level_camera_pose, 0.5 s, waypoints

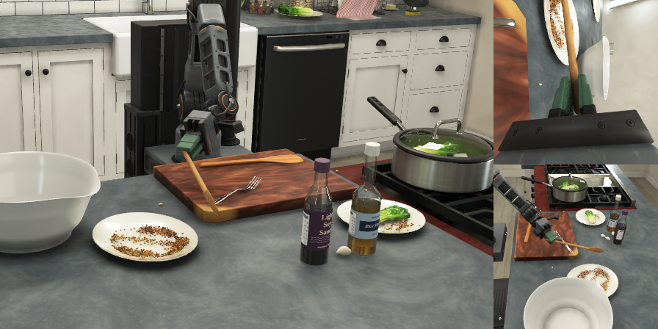R -113 584 1743, -39 34 -86, -20 -94 -28, 11. Camera 1638, 2 33 94, 100 -5 0
R472646686461534414480406472011

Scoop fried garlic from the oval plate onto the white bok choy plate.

R443649672452535419475407474000
